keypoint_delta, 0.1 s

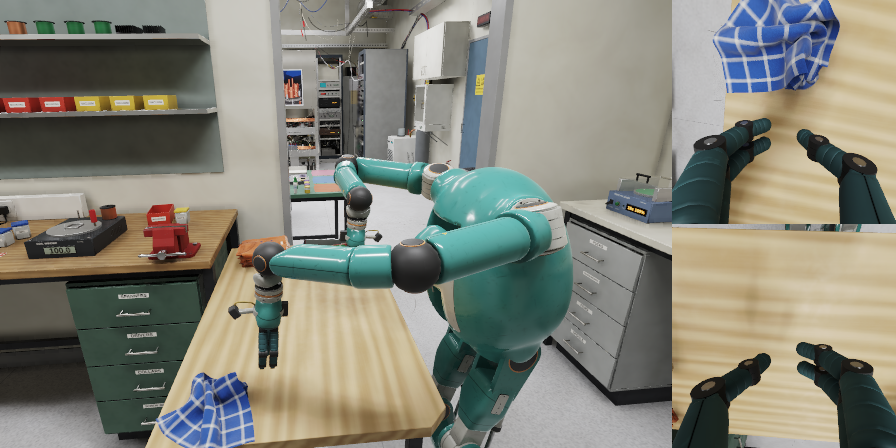R 37 518 1079, -12 99 3, 18 5 -98, 28, tips 0 -23 146, 12 21 147, -12 22 147. L -164 553 719, -9 99 -4, -21 2 98, 28, tips 0 23 146, 12 -22 147, -12 -22 147. Base. Camera 668, -1 32 95, 100 2 0

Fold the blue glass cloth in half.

R500500500t500500500i500499500m500500500 L488517472499501496499499496t500500500i500501500m500501500 B500500500
